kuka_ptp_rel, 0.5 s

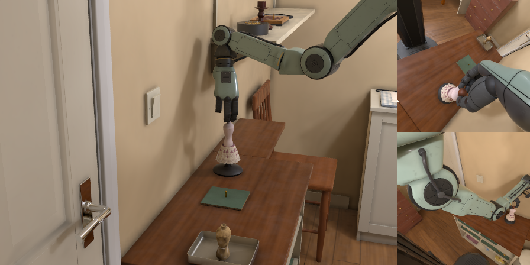R joints 16 33 70 15 -113 -120, 622 -138 213, 11 -33 -94, -29 89 -34, 20, tips 19 37 148, 30 76 150, 8 75 150, -14 48 78. Torso joints 830. Camera 219 1504 713, 28 -90 -32, -95 -30 1

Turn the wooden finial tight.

PTP_REL {A1 1.50, A2 -2.05, A3 3.42, A4 2.26, A5 6.39, A6 28.26}
GRIP(3.9)
SET_thumb({thumb_x -0.8, thumb_y -0.7, thumb_z 0.2})
SET_middle({middle_x -0.7, middle_y 0.6, middle_z 0.2})
SET_ring({ring_x 0.0, ring_y 1.1, ring_z -4.6})
